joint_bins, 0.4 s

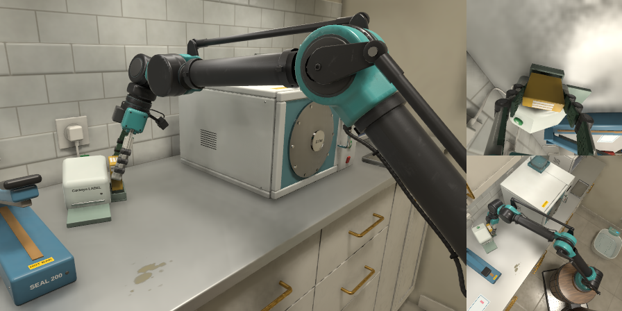R joints -49 45 96 20 81 -66, 707 659 975, -15 34 -93, -92 -39 0, 69. Camera -101 358 1274, 95 0 -31, 1 -100 2

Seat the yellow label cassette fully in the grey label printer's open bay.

128 129 137 128 128 128 120
